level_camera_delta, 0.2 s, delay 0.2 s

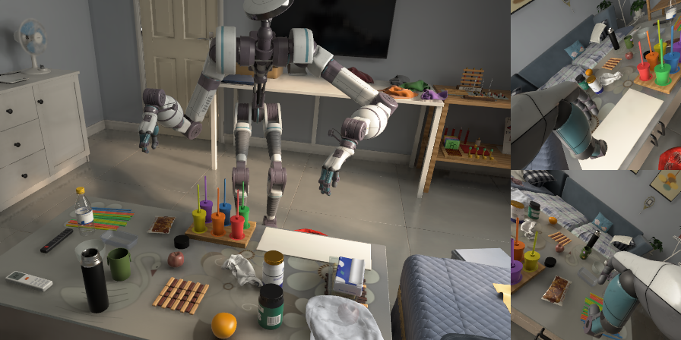R -455 659 1647, -2 100 -8, -19 -8 -98, 31, tips 24 23 135, 24 94 137, 8 54 93. L 325 707 1428, 0 100 0, 60 0 80, 60, tips 21 -18 153, 30 -98 155, 6 -98 155. Camera 967, 1 41 91, 100 -3 0

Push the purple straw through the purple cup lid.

R503494505501500500499t500500500i500500500m500500500 L500500499500500500501t500500500i500500500m500500500
